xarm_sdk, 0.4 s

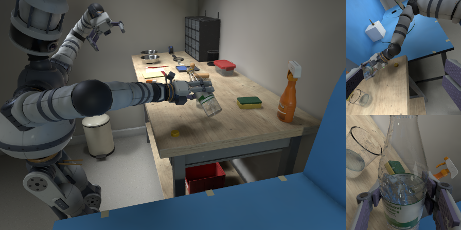R 611 -127 1020, 94 27 -19, 32 -59 75, 59. L 274 75 1209, 20 -88 -43, -91 0 -42, 120. Camera 317 -929 1352, 18 87 -45, 98 -22 -3
right.set_servo_cartesian([611.0, -126.8, 1019.7, 104.3, -39.6, 96.5])
right.set_gripper_position(420)
left.set_servo_cartesian([273.9, 75.1, 1209.2, -135.7, -53.4, -127.7])
left.set_gripper_position(850)

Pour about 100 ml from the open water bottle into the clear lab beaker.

right.set_servo_cartesian([555.3, -124.8, 1026.6, 114.4, -55.5, 93.1])
right.set_gripper_position(354)
left.set_servo_cartesian([306.8, 32.2, 1131.4, -140.9, -63.5, -117.8])
